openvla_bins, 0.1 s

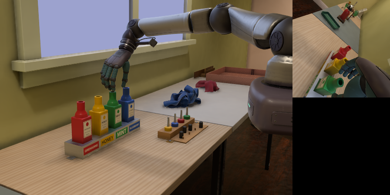R -107 -44 1248, -8 95 30, -56 20 -80, 51, tips 15 14 124, 21 79 125, 4 80 126, -12 80 122, -28 81 109. Base. Camera 458, 1 -97 -24

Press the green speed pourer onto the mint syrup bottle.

144 126 137 127 150 132 133 128 128 128 128 128 128 128 128 128 128 128 128 128 128 128 128 128 128
